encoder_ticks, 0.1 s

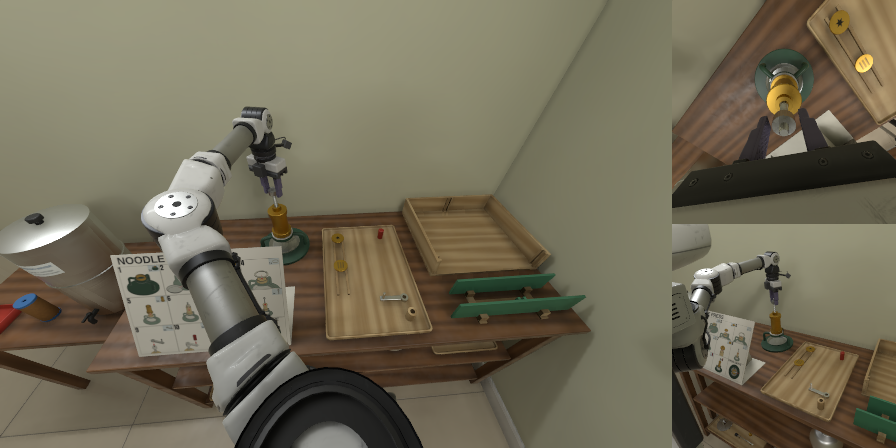R joints -42 102 93 56 78 95 17, 881 159 274, 0 0 -100, -51 -86 0, 40. Torso joints 667. Base. Camera 252 -6 703, 73 -5 -69, -7 -100 0
1568,3212,3106,2685,2940,3123,2239,40,667,0,0,2048

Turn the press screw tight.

1570,3219,3121,2682,2924,3117,1906,40,667,0,0,2048
